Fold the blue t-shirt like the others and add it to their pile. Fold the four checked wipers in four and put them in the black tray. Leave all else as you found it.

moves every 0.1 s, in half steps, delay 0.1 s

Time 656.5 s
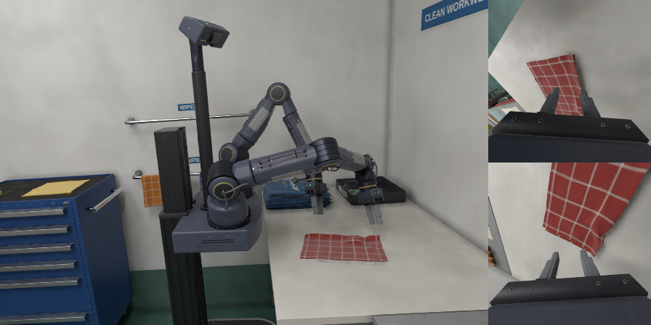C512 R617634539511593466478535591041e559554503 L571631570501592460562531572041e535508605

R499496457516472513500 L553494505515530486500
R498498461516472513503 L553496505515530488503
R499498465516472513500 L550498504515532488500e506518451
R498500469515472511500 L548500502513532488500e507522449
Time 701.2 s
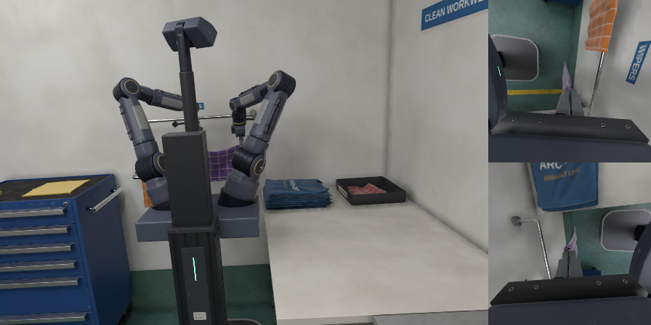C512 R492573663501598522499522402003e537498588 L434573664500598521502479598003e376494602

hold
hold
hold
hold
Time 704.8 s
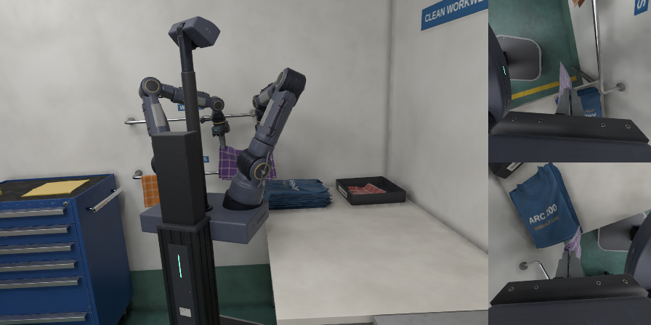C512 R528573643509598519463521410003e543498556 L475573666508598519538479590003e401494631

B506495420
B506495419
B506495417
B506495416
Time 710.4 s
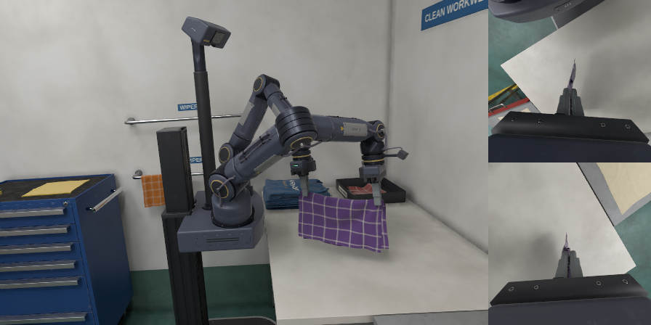C512 R602599500508598484451490413003e532528468 L549599530508598485549510586003e523501601

R512520497491476496500 L488522447491474496500
R512522497491476496500 L491520449491476498500
R510522498491474498500 L491522451491476498500
R508522500493476498500 L492522454491476496500
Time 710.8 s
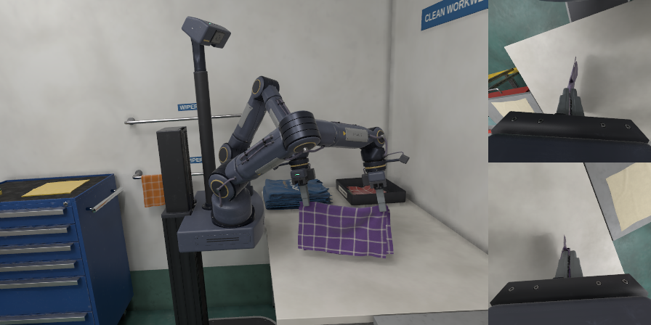C512 R605604498513597480467485407003e534531467 L547604518513597481533514593003e520503590

R504514501495486497500 L493514473493484498500
hold
hold
hold
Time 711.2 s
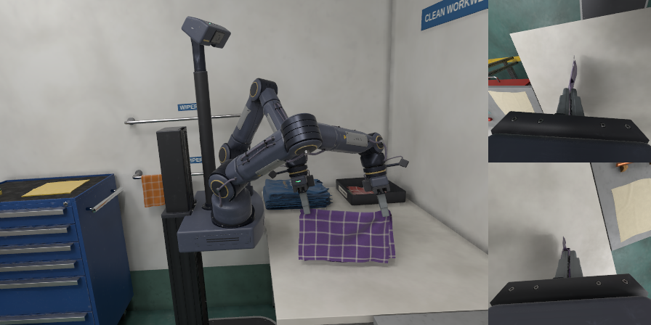C512 R606607498516596478476483405003e535532467 L547607513516596479524517596003e519504586

hold
hold
hold
L499498502
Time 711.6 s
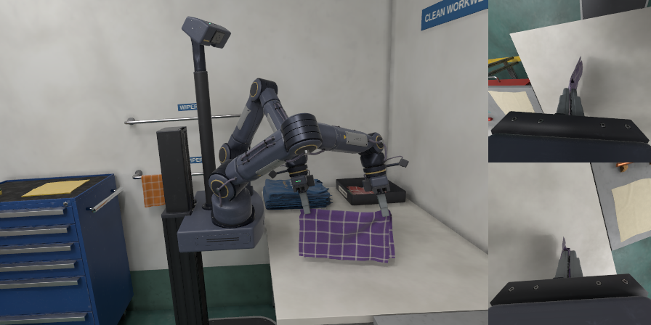C512 R606607498516596478476483405003e535532467 L547607513516596479524517596003e519504587

R498502509498498500500 L500504508498500500500
R502514522496498501500 L504516522496500501500
R507526535492500502500 L507526535494500501500
R509528543492500502500 L509528541492500502500
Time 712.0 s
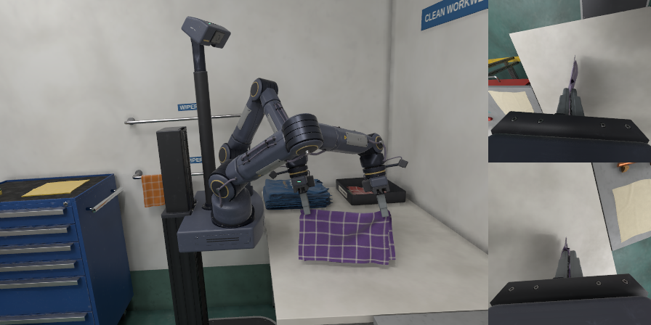C512 R606608500516596477477481405003e536532468 L547608515516596477524519595003e519504588

R509528543492500502500 L509528543490500502500
R507526542492500502500e539526531 L507526542492500502500
R509526541492500500500e540528533 L507526544492500502500
R509524541492500500500 L509524541492500502500
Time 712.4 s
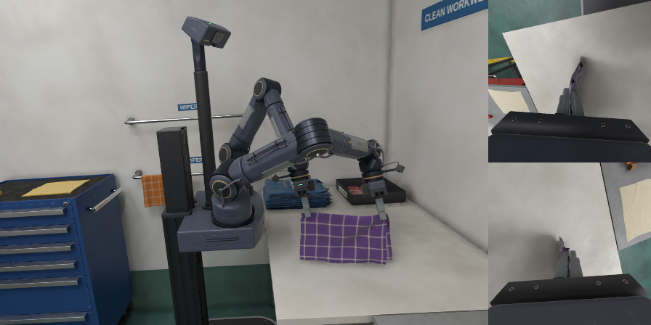C512 R609616510514595471477475406003e547538477 L549616525514595471523525594003e524504594

R509522543492500502500 L509524543492500502500
R508522546492500502500 L510524545492500500500
R509522543492500502500 L510522545492500500500
R509522543492500502500 L508522546492500502500
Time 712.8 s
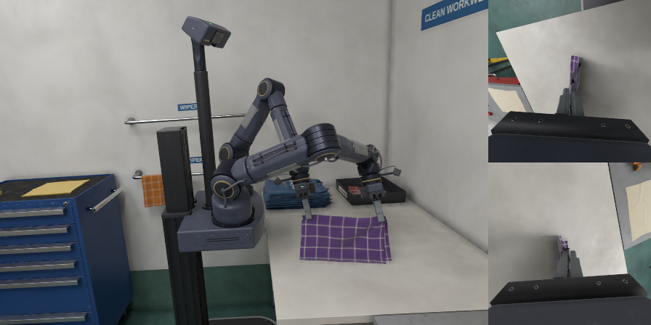C512 R611621519513593466477469408003e554542486 L552621534513593465523531592003e528505600

R509522543492500500500 L509524543492500502500
R507522544492500500500 L509524541492500502500
R507524544490500502500e527534549 L509526541492500502500
R509526541492500502500 L509526541492500502500
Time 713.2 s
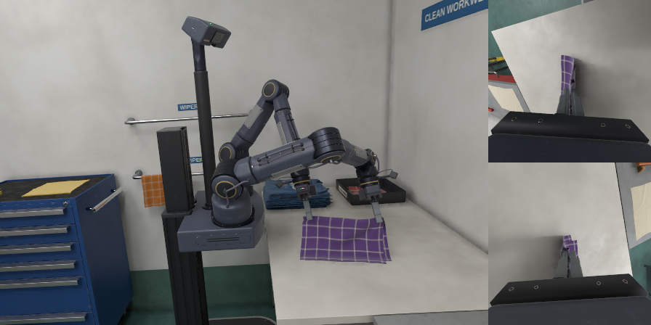C512 R613626527512591461477464410003e558546494 L554626542512591461523536590003e533507606

R509530541492500502500 L507528542492500502500
R508528537492500500500 L508528539492500502500
R508528537492498500500 L508530537492500502500
R508530537492498502500 L508530537492500502500
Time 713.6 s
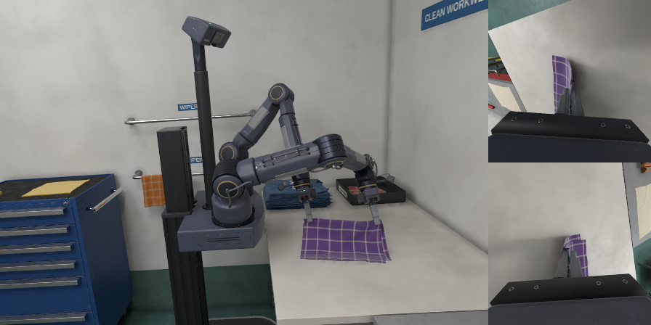C512 R615633536510588454478457412003e563554508 L556633551510589455522542588003e542513616

R508530537492500502500 L508530537492500502500
R508530537492500502500 L508532539492500502500
R508530539494500501500 L508532539492500502500
R508530537494500500500 L508530537494500501500
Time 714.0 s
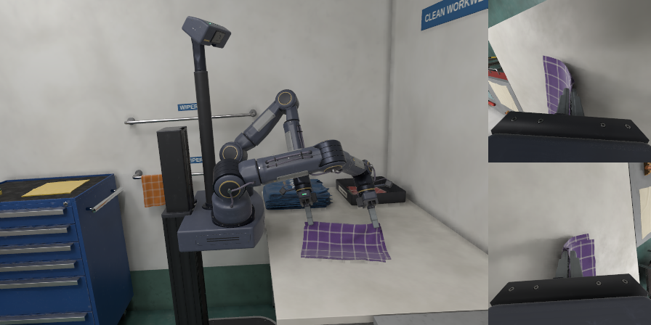C512 R618640544509586450479452415003e565561520 L558640559509586450522548585003e549521627

R508530537494500500500 L508532537494500501500
R508530537494500501500 L507530535494500501500
R508532539494500501500 L508532539494500501500
R508532539494500501500 L508532539494500501500
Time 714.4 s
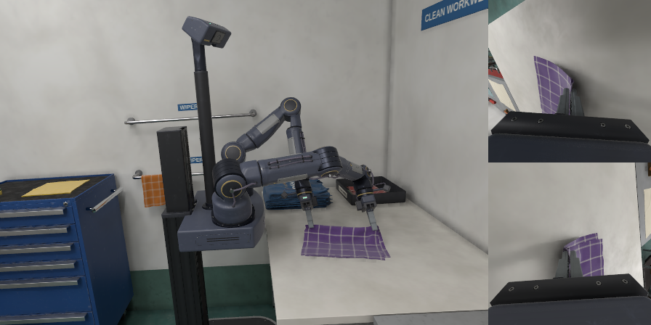C512 R620647553507584446479448417003e565570533 L560646567507584446521552583003e552531641

R506524531494500500500 L506526531494498501500
R502512516 L502514516
R499502502500498500500
hold
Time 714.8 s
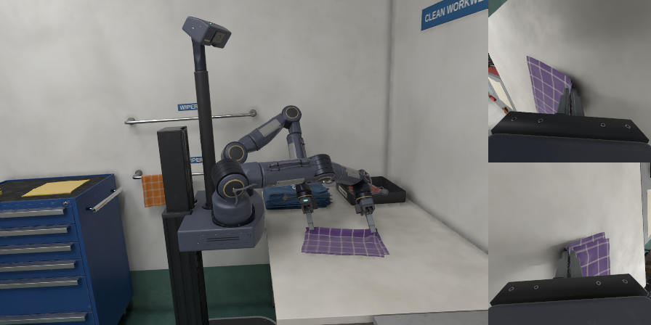C512 R621651558507582443479445419003e563576541 L562651573507582443520555581003e553537649

hold
hold
hold
R497498495 L497498497
hold
